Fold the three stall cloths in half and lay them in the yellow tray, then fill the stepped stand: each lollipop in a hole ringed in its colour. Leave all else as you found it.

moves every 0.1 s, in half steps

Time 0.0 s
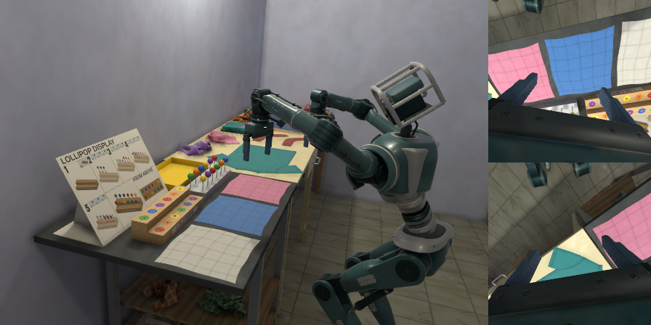C519 R581616672500600500434500425110e642579711 L513607585500600500434500425110e561568529

hold
B501502502
B503506508
B505512517
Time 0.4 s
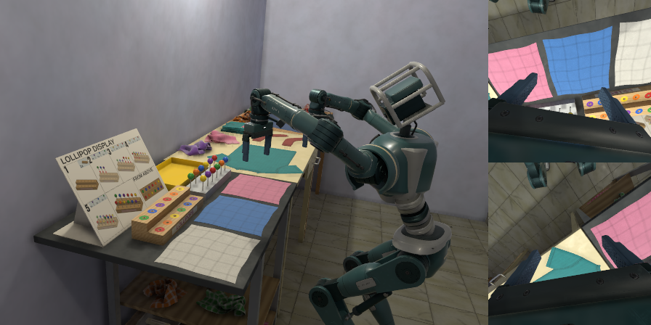C519 R578616670500600500435500424110e640579711 L512607582500600500436500423110e560568528

B508518525
B510523532
B512528538
B513531543
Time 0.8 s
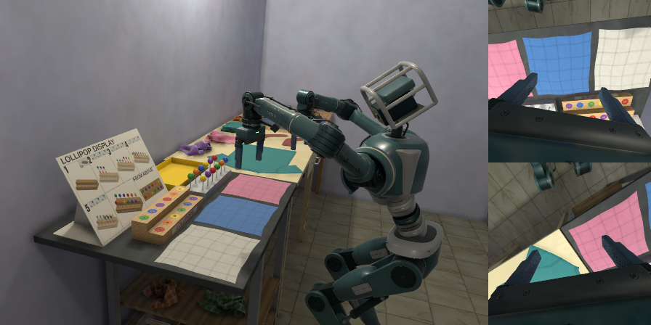C519 R561616656500600500444500417110e621579704 L505607562500600500444500417110e559568514

B514534546
B515535548
B515536549
B515535548
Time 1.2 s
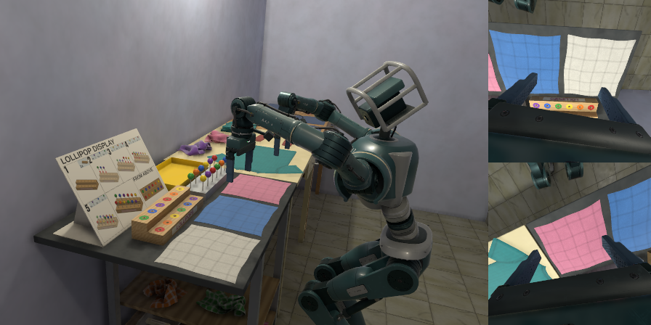C519 R539616633500600500456500410110e592579689 L498607531500600500457500410110e558568492

B514533546
B513530542
B511527537
B509522531
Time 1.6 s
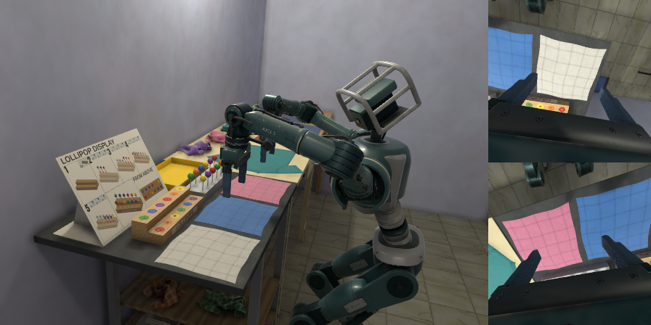C519 R525616611500600500468500405110e569579673 L496607505500600501468500405110e561568473

B507517524
B505511516
B503505507
hold
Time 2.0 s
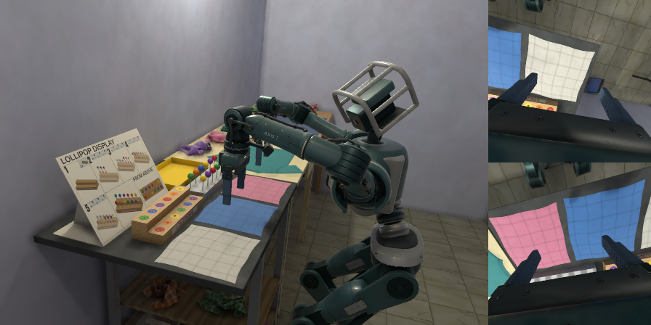C519 R520616604500600500472500404110e560579665 L496607497500600501472501404110e562568466

hold
hold
hold
hold
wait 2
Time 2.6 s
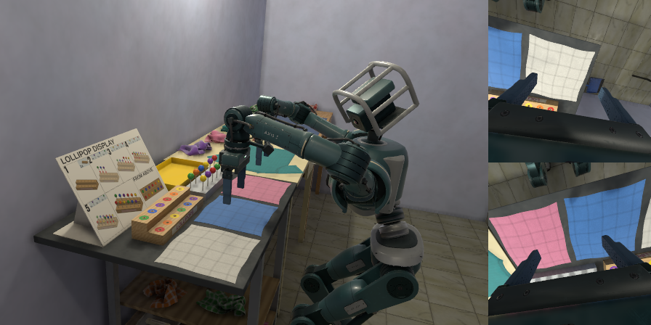C519 R520616604500600500472500404110e560579666 L496607497500600500472500404110e562568466

L502504496503500499500
L504508493504502500500
L506512489507502499500e510510490
L507518488510504499500e514510487
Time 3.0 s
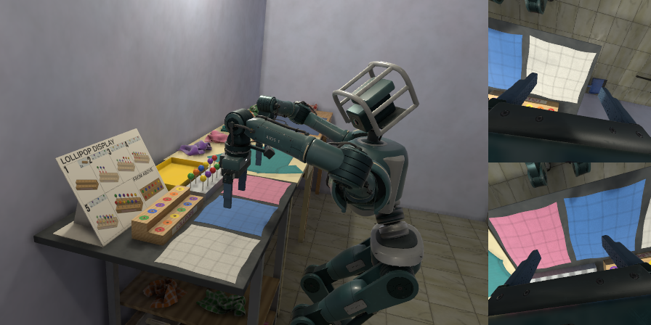C519 R520616604500600500472500404110e560579666 L497609496500600505471504404110e563570464

L507524488513506498500e514518483
L508530486517506498500e514528478
L511536488521508500500e518534476
L513540493523510499500e519540474
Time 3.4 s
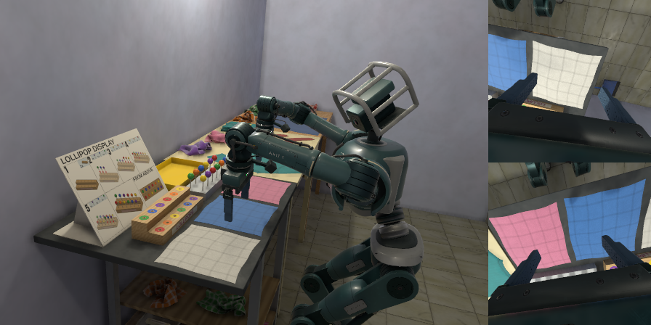C519 R520616604500600500472500404110e560579666 L499617493502598518465518408110e567575460

L512546500526512498500e514546474
L511552508528514499500e511550476
L512556520531518501500e510556478
L510558533533522502500e503562481
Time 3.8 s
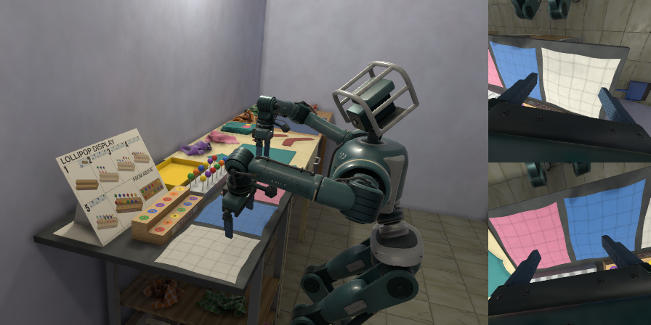C519 R520616604500600500472500404110e560579666 L501628496505592540454537419110e570587454

L509558546535524503500
L509556559537526504500e491570491
L502542558532528508500e487568495
L496528548520526513500e478556502
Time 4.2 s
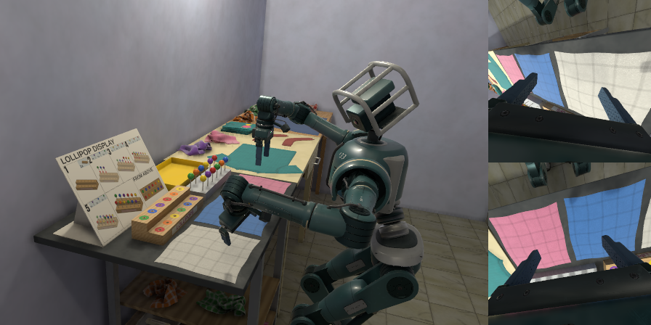C519 R520616604500600500472500404110e560579666 L502639509511580559437552442110e568601452

L491518545515526515500e474552506
L490518547510528515500e466550511
L491518550504528514500e458542518
L492518553498530512500e456532522
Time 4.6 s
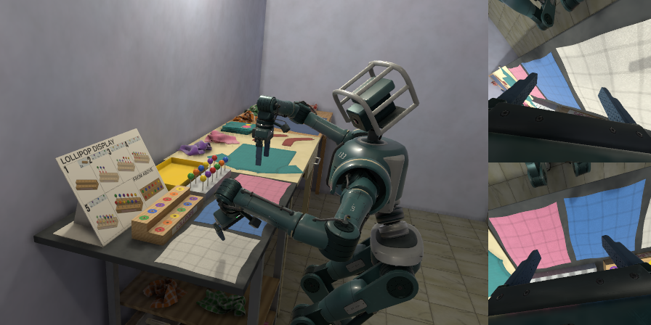C519 R520616604500600500472500404110e560579666 L500643519516578560421547460110e561612455

L491514554496532511500e448524529
L489506558495532513500e446514532
L491502559493532517500e447508535
L492496557489534519500e448502538
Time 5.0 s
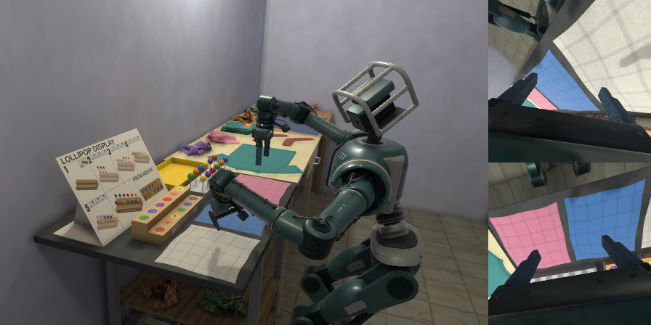C519 R520616604500600500472500404110e560579665 L498644532521583552409536479110e549616462

L491492554488534518500e446490541
L488488551485532519500e452478538
L489486546484530521500e457476538
L489482542484528521500e457472541
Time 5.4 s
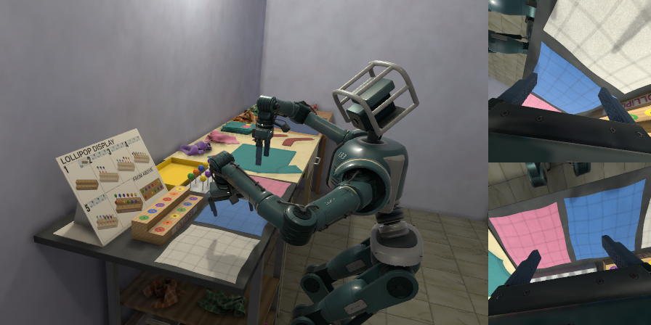C519 R520616604500600500472500404110e560579666 L496642543519591536402520500110e538612471

Re500502500 L490480535482526520500e464464537
Re500502500 L488478530481524519500e469460536
L492480527481522519500e475458534
L496488523480520516500e477462533
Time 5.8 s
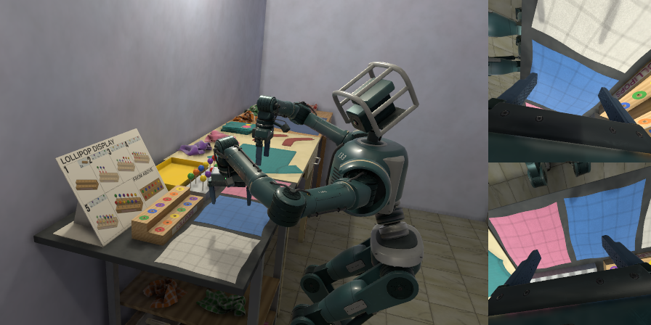C519 R520616604500600500472500404110e560579665 L494637550510598519401507515110e531604479

L498490520482518513500e481466531
L497490514483516511500e485466528
L497492510484512509500e490468522
L496492507486510508500e492474519
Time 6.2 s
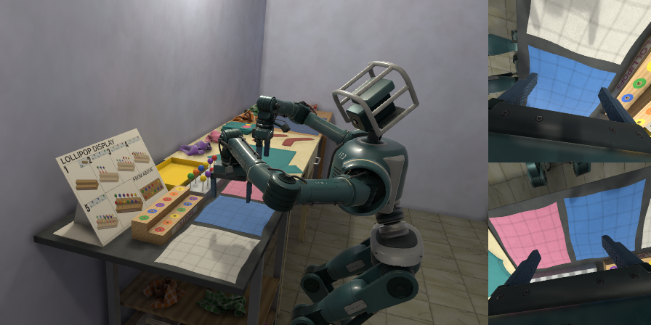C519 R520616604500600500472500404110e560579666 L493635553504600505403502526110e527596485

L497492505489508508500e495480513
L498496504493504505500e499480511
L499498502495502504500
hold
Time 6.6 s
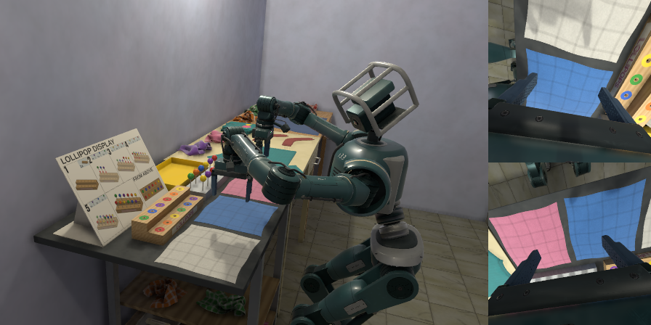C519 R520616604500600500472500404110e560579666 L493634553500600500404500529110e527593487

L500498500
hold
hold
R498506499500508500500 L500502500
R496512498500516500495 L500506500500500500495
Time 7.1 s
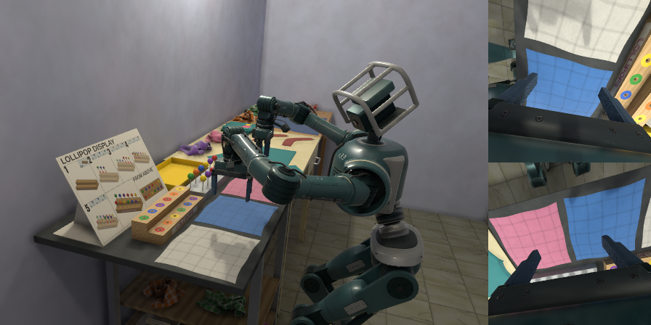C519 R520616604500600500469500405110e560579665 L493634553500600500404500529110e527592487

R492518498500524500500 L500510500
R489524499500530500497 L499512502500500500497
R489526499500534500500 L497512501
R490526497500534500496 L499512502500500500496
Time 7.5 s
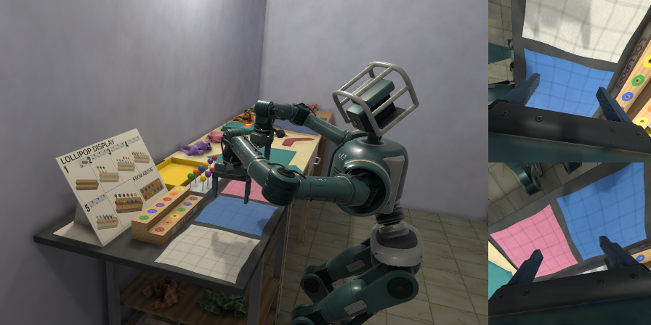C519 R518621604500600500450500414102e559581665 L492637553500600500404500529102e527593487

R490526497500534500500 L500512500
R490526497500534500497 L500512500500500500497
R489526499500534500500 L500512500
R489526499500532500497 L500512500500500500497
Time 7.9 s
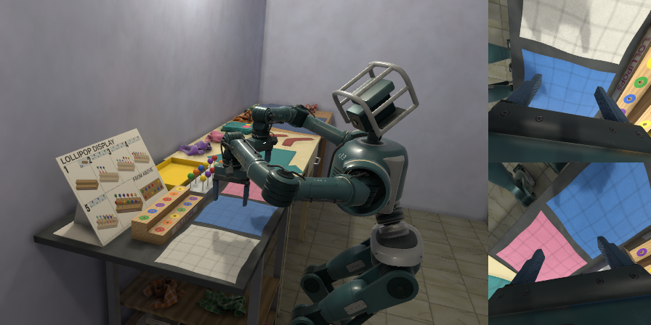C519 R516627603500600500429500430095e558583664 L492639553500600500404500529095e527595487

R490526497500532500500 L499512502
R490524497500534500496 L499512502500500500497
R490526497500534500500 L500512500
R490526497500534500497 L500512500501500498496
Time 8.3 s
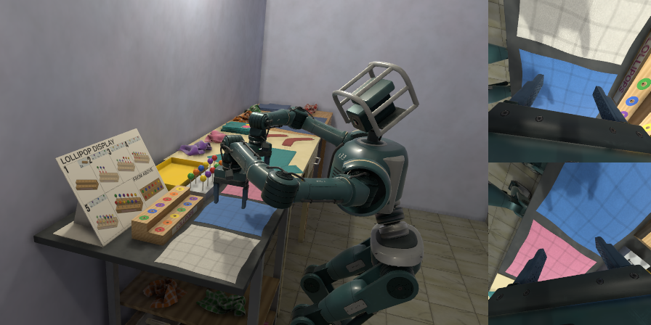C519 R514633602500600500413500450088e557584663 L492642554500600500404500529089e526596487

R489526499500534500500e497500496 L500512500
R489524499500534500497 L499512502500500500497
R490524497499534502500 L499512502
R490526497499532502497 L499512502500500500497
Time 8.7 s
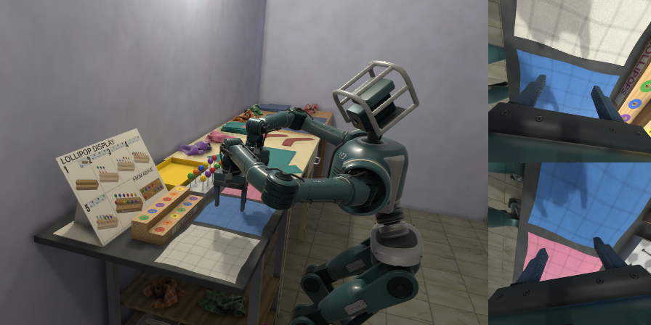C519 R512638602500600500403500474082e556585663 L492645554500600500404500529082e526597487

R490526497500532500500 L500512500
R490526497500534500496 L500512500500500500496
R490526497500534500500 L498512499
R490526497500534500497 L497512501500500500497
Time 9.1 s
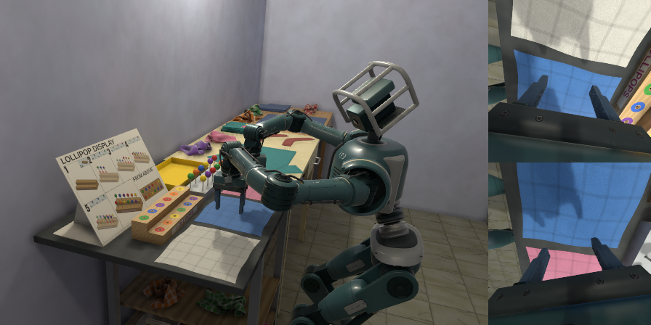C519 R510644601500600500400500500075e555587661 L492647554500600500404500529075e526598487

R490526497500534500500 L499512502
R489528499500532500488 L499516502500500500488
R489536499500528500500 L500524500
R492542498500522500487 L500534500500500500487
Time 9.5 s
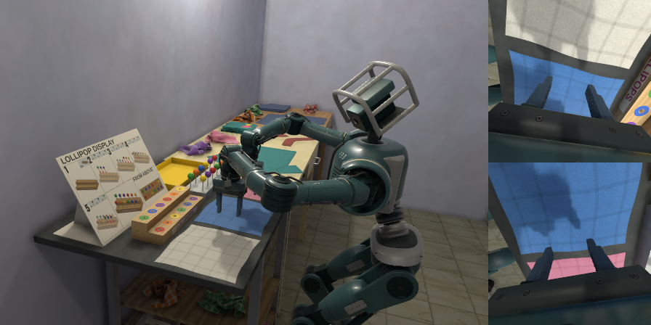C519 R507651601500600500403500524060e554590660 L492651554500600500404500529060e526599487

R496540498500512500500 L500536500
R500534500 L500532500
R500518500 L500518500
R500506500
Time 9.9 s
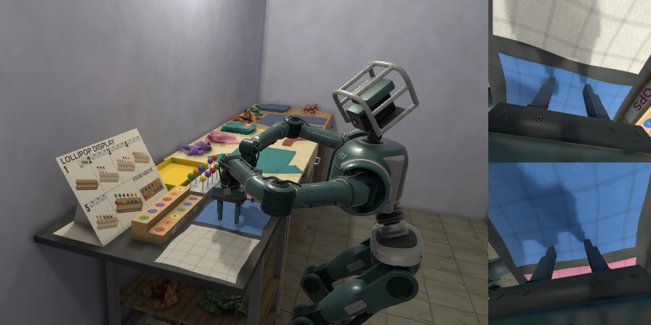C519 R507658601500600500404500529050e553594659 L492658554500600500404500529050e526602487

hold
hold
R500500500 L500502500
R500508500 L500510500
R500516500 L500516500
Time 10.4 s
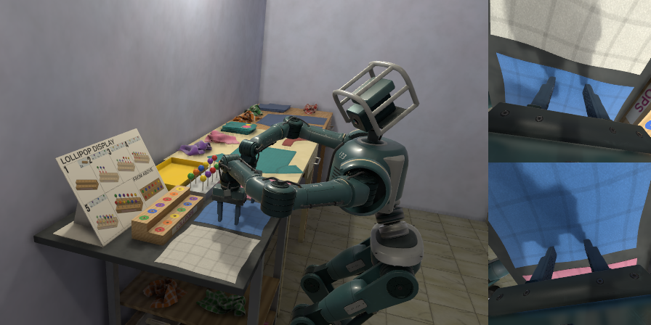C519 R507659601500600500404500529050e553594659 L492659554500600500404500529050e526602487

R500518500 L500518500
R500516500 L500516500
R500514500 L500514500
R500512500 L500512500
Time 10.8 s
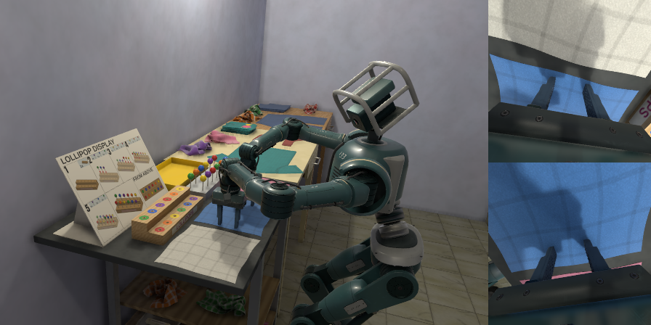C519 R507662601500600500404500529050e553596659 L492662554500600500404500529050e526604487

R500512500 L500512500
R500510500 L500510500
hold
R500508500 L500508500
hold
R500506500 L500506500
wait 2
R500506500500500500493 L500506500500500500493
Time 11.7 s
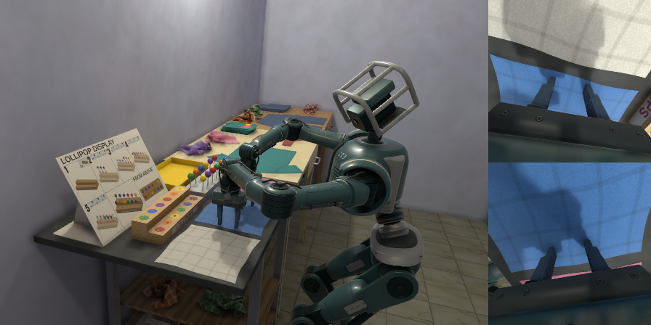C519 R507662601500600500404500529050e553596659 L492662554500600500404500529050e526604487

hold
L500508500
hold
R500508500500500500495 L500508500501500498495
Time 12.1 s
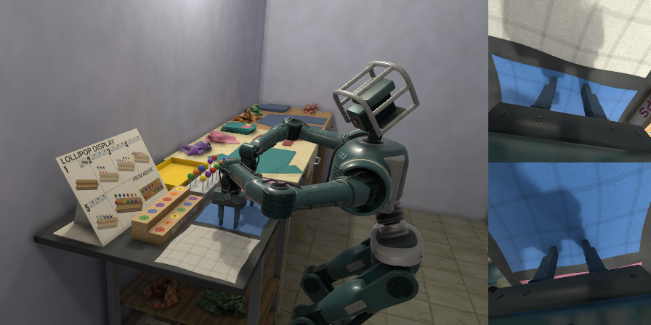C519 R507662601500600500404500529044e553596659 L492662554500600500404500529044e526604487

L500506500
hold
R500506500 L500508500
R500506500500500500494 L500508500500502500494
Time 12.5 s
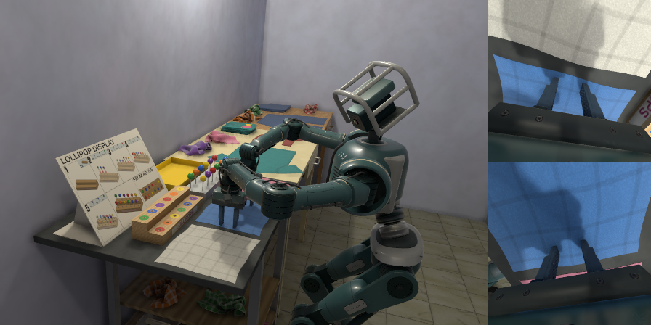C519 R507662601500600500404499529035e553596659 L492662554500600500404500529035e526604487

hold
R497506501
hold
R497508501500500500495 L498506499498500499494
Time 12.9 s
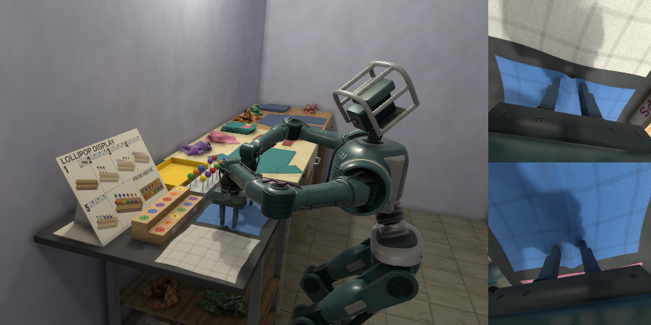C519 R507662601500600500404499529030e553596659 L492662554500600500404500530030e526604487

hold
R499506502 L500508500
hold
R499506502500500500494 L500508500501500498495
hold
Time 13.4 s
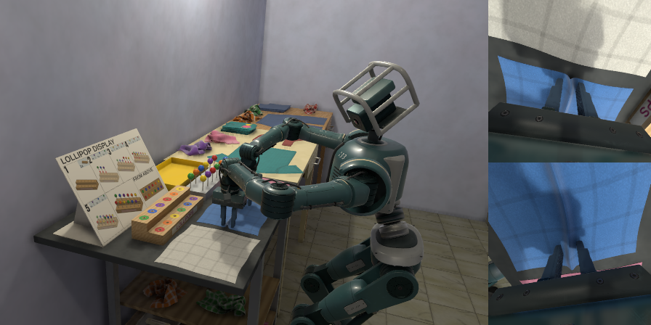C519 R507662601499600500404499529024e553596659 L492662554500600500405500530024e525604487

hold
R499508502
R499508502500502500494 L501506498500500500494
hold
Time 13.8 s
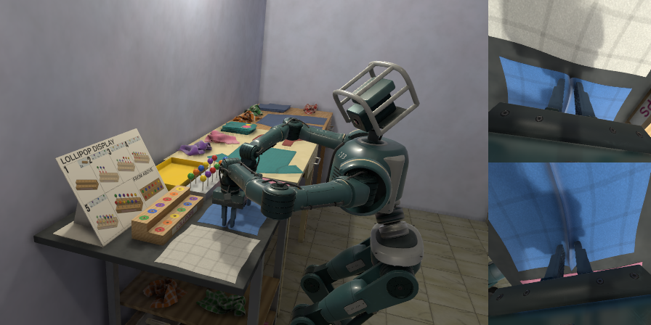C519 R507662601499600500404499529019e553596660 L492662554500600500405500530018e526604487

L500508500
R499506502
R497506501501500498495 L500508500499500497495
hold
R500508500 L500508500500500500500
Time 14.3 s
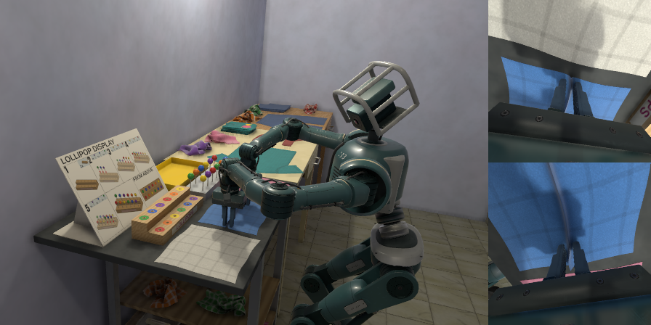C519 R507662601500600500404500529014e553596659 L492662554500600500404500530014e525604487

hold
R500506500500500500495 L500506500501500498495
hold
L498508499
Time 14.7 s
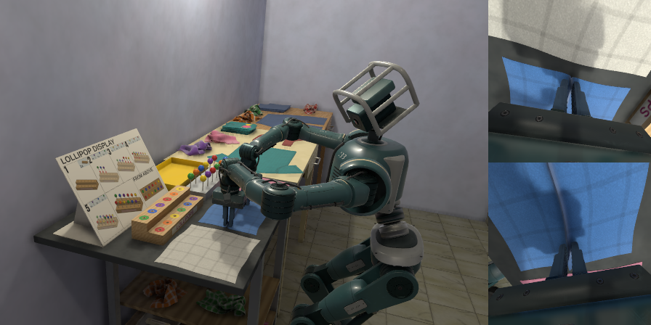C519 R507662601500600500404500529009e553596659 L492662554500600500404500530009e526604487

hold
R499508502498500499497 L500508500500500500497
hold
R500508500500500500504 L501508498498500499504
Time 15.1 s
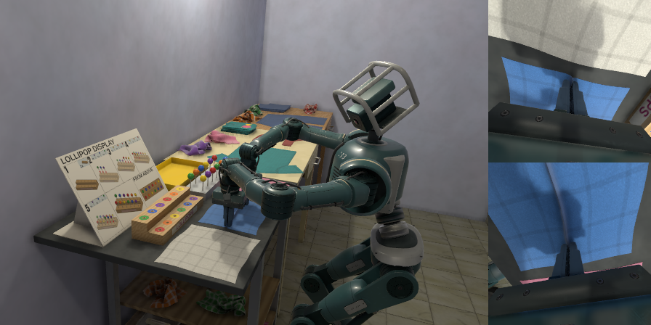C519 R507662601500600500404500529003e553596660 L492662554500600500404500530003e526604487

hold
R500506500501500498495 L501508498500500500495
hold
hold
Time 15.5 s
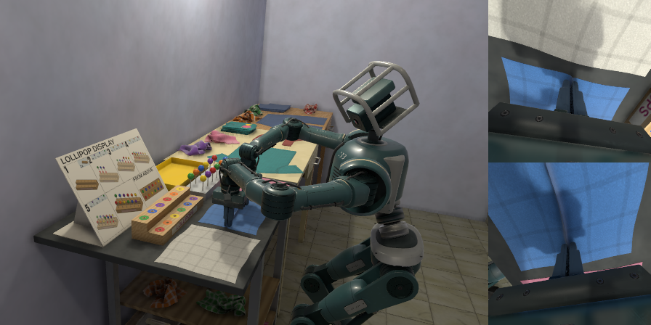C519 R507662601500600500404500529002e553596659 L492662554499600500404499530002e526604486

R499508502 L501506498499500497500
hold
L501508498
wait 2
R499498502500500500500 L501498498
